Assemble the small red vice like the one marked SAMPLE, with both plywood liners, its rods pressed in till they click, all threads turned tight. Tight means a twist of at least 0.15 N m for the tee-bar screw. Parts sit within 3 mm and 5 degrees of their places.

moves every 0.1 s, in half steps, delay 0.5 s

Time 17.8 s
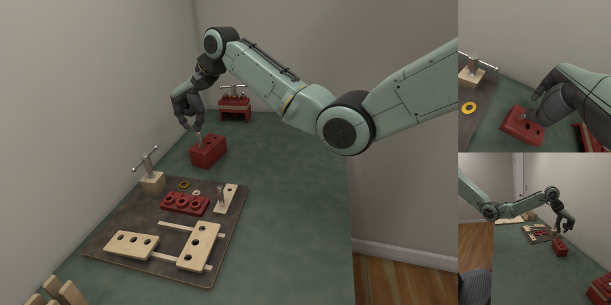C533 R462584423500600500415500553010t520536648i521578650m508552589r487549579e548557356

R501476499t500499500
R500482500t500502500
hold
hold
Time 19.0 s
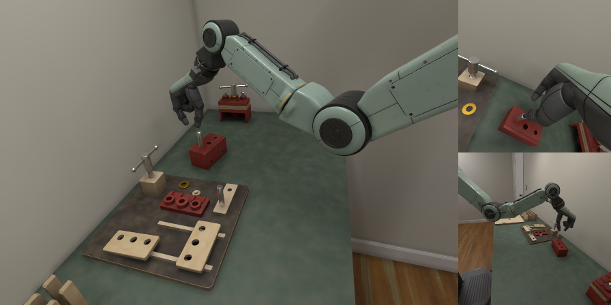C533 R463580422500600500415500553011t520534649i521578650m508552589r487549579e548558356

R534516408
R532516410
R534518411
R532520413
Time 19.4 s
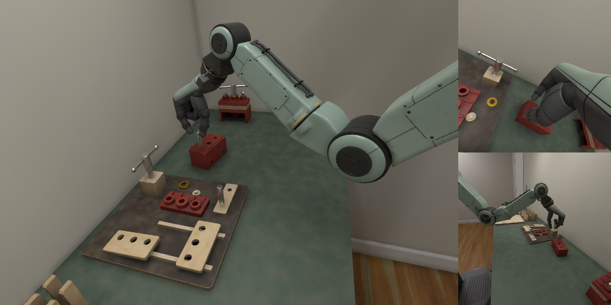C533 R468581406499600500415499553011t520534649i521578650m508552589r487549579e554567346

R530520418
R522520438
R514518458
R508512480
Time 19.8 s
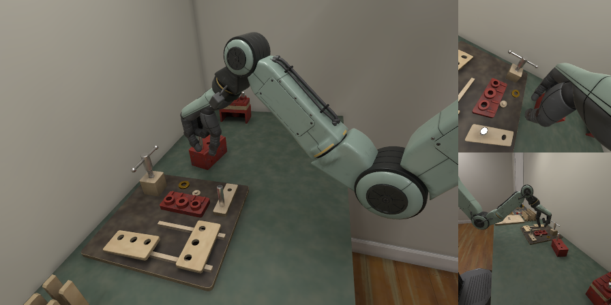C533 R476584386499600501415499553011t520534649i521578650m508552589r487549579e562576333

hold
hold
hold
R500514500
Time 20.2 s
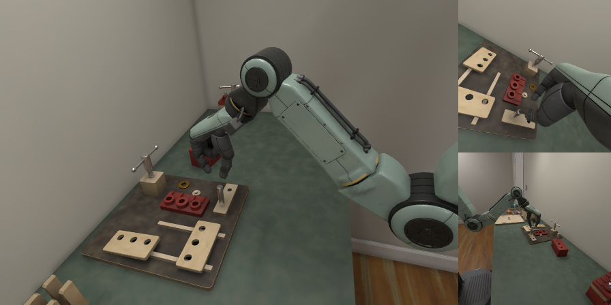C533 R482588369499600501415499553011t520534649i521578650m508552589r487549579e571582323

R500528500
R501538499
R500542500
R500540500
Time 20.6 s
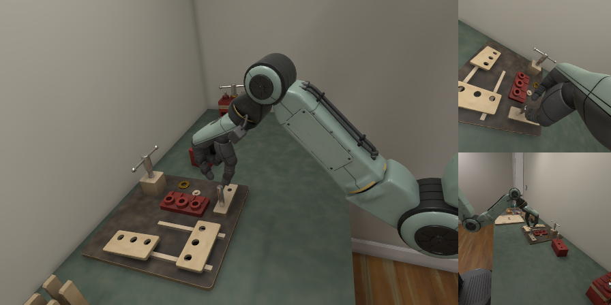C533 R483590367500600500415500553011t520534649i521578650m508552589r487549579e573583321

R500532500
R500516500
R500504500
hold
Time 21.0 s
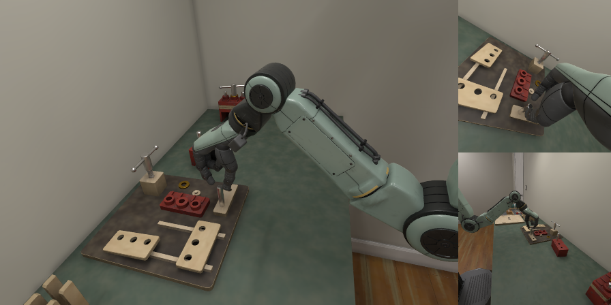C533 R483595367500600500415500553011t520534649i521578650m508552589r487549579e575584320

hold
Rt500503500i500499500
Rt500506500i500495500
hold
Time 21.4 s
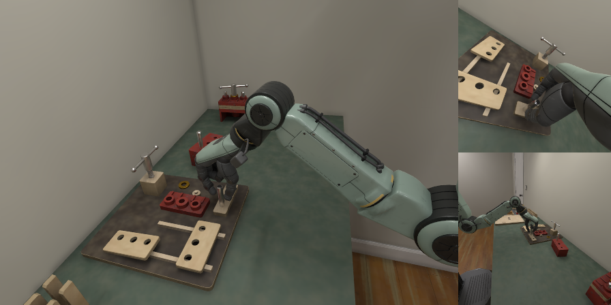C533 R483602367500600500415500553011t520534649i521578650m508552589r487549579e578585318

Rt500506500i501495500
Rt500506500i501495500
Rt500505500i501495500
Rt500502499i500499499
R500500500t501507497i501494497m500500499r500500499
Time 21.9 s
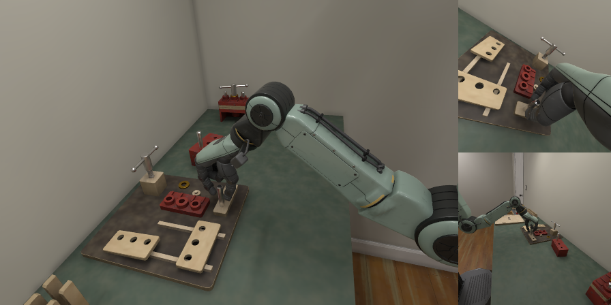C533 R483602367500600500415500553010t520536649i521577650m508552589r487549579e578585318

Rt501513495i502488495m500500496r500500496
Rt501516495i502485495
R500496500m500500496r500500496
R500484500m500500496r500500497
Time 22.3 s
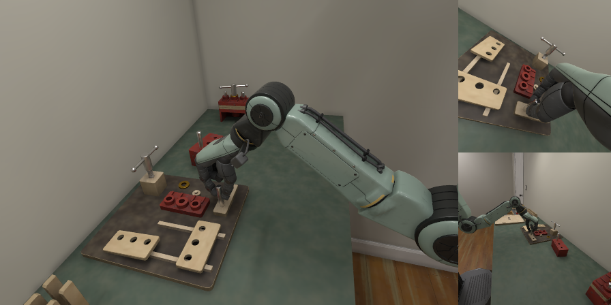C533 R483602367500600500415500553001t520542649i522572651m508552590r487549579e578585318

R500472503t502514495r500500497
R499466513m500500496r500500497
R497462527m500500496r500501497
R495462555
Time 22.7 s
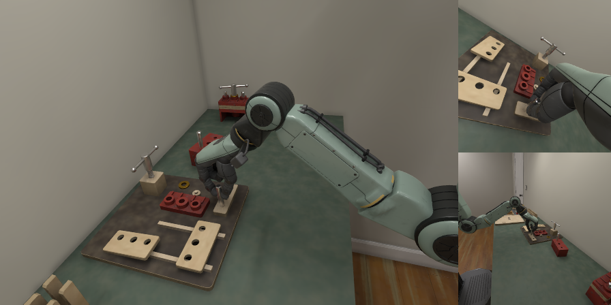C533 R483602367500600500415500553000t519543648i522571649m508552587r487549576e578585318

R493464581501500499500m500500496r500501497
R490466592
R490470595
R492474596500500500500m500501498r500501498
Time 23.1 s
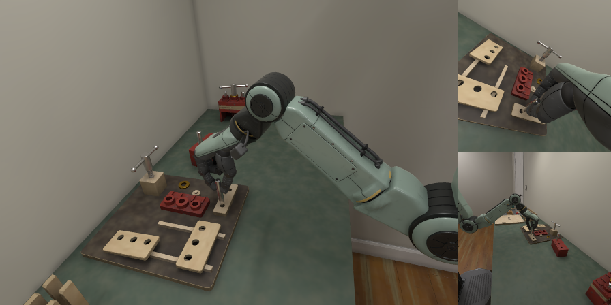C533 R483598367500600500415500553000t519544648i521571650m508553583r487549573e576584320

R492478599
R492480599
R490484598
R489488599
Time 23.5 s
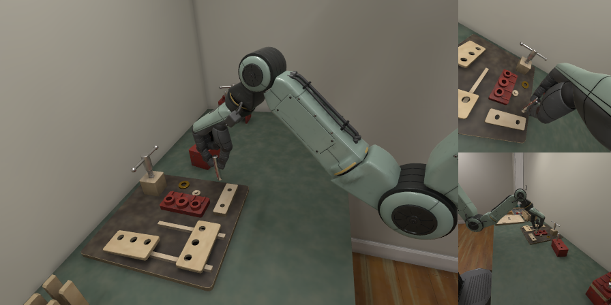C533 R482589384500600500415500552000t519543648i521571650m508553578r487550569e568579330

R492494599
R492502596
R492512588
R494522562
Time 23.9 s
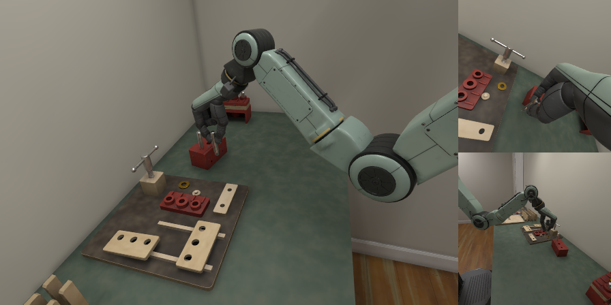C533 R480584405501600500415501552000t519544648i521571650m508554576r487551567e561572344

R497528533
R498520511
hold
hold
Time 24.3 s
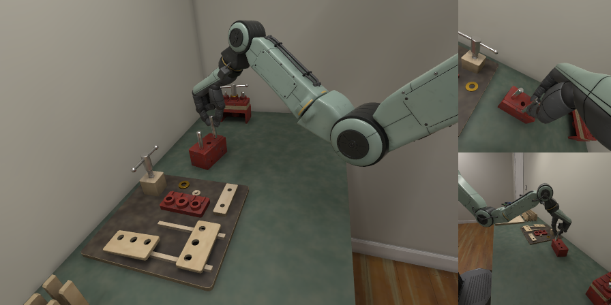C533 R478583427501600499415501552000t519544648i521571650m508554576r487551567e556562357

hold
R501502499501500501500
R501504499502500504500
R501506499502500504500
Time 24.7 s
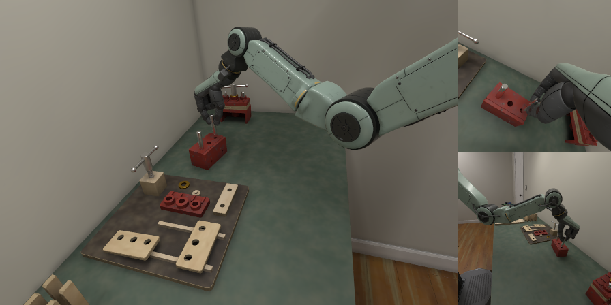C533 R477588437501600499415501552000t519544648i521571650m508554576r487551567e556558362

R501504499502500504500
R501504499500500506500
R501506499
R503506500500500503500
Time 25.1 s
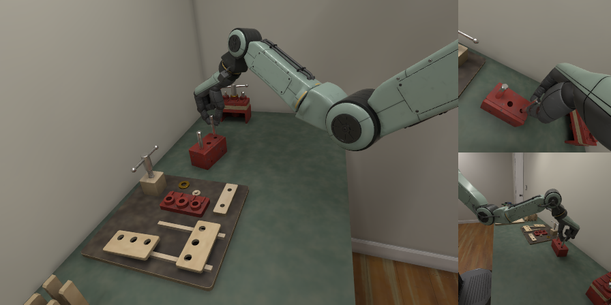C533 R477588437500600500415500552000t519544648i521571650m508554576r487551567e556559362

R501504501
R500506500
hold
R500502500
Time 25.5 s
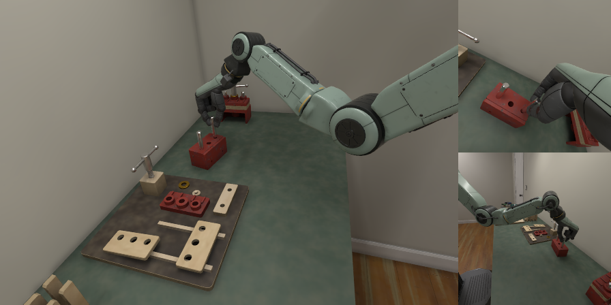C533 R477589437496600501415496552000t519544648i521571650m508554576r487551567e558561360

R500500500
hold
hold
R500504500
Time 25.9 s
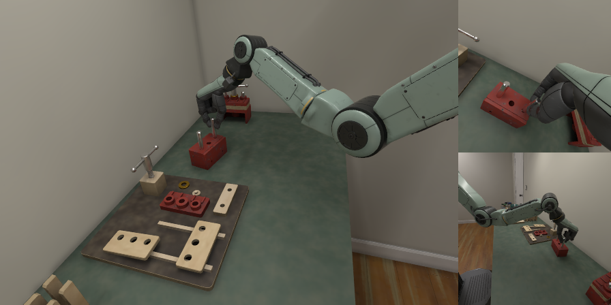C533 R477591437495600501415495552000t519544648i521571650m508554576r487551567e559561360

R500508500
R500508500
R500506500
hold
hold
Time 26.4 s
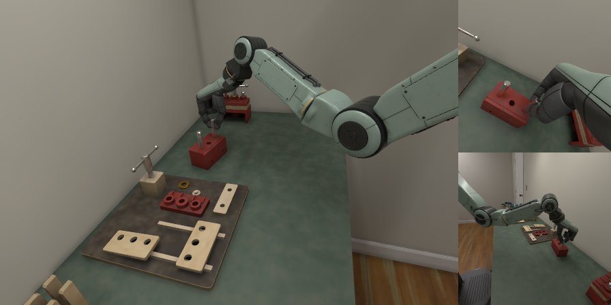C533 R477591437495600501415495552000t519544648i521571650m508554576r487551567e559562360

Rt501507498i501493498
Rt500499500i500499500
R500500500i500501500
R500498500
